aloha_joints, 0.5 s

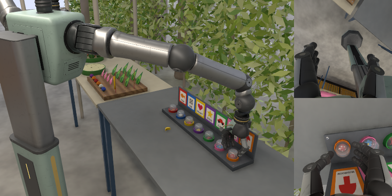R joints 69 77 -105 45 -61 24 5, 350 -749 68, 2 7 -100, 51 86 7, 53, tips 0 -34 145, 23 31 147, 0 36 147, -23 31 146. L joints 165 58 -120 143 -83 51 -101, 300 261 460, -1 -1 -100, 1 -100 1, 126, tips 0 76 145, 23 -74 147, 0 -74 147, -23 -74 147. Torso joints 846. Base. Camera -659 -998 780, 74 52 -43, 57 -82 -2
[2.873, 1.012, -2.090, 2.504, -1.454, 0.884, -1.764, 1.00, 0.000, 0.076, 0.145, 0.023, -0.074, 0.147, 0.000, -0.074, 0.147, -0.023, -0.074, 0.147, 1.205, 1.338, -1.831, 0.793, -1.058, 0.421, 0.095, 0.42, 0.000, -0.034, 0.145, 0.023, 0.031, 0.147, 0.000, 0.036, 0.147, -0.023, 0.031, 0.146, 0.846, 0.000, 0.000, 0.000]

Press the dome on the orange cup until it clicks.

[2.872, 1.012, -2.089, 2.504, -1.453, 0.885, -1.763, 1.00, 0.000, 0.076, 0.145, 0.023, -0.074, 0.147, 0.000, -0.074, 0.147, -0.023, -0.074, 0.147, 1.244, 1.402, -1.772, 0.922, -1.099, 0.419, 0.119, 0.42, 0.000, -0.036, 0.145, 0.023, 0.034, 0.147, 0.000, 0.034, 0.147, -0.023, 0.034, 0.147, 0.846, 0.000, 0.000, 0.000]
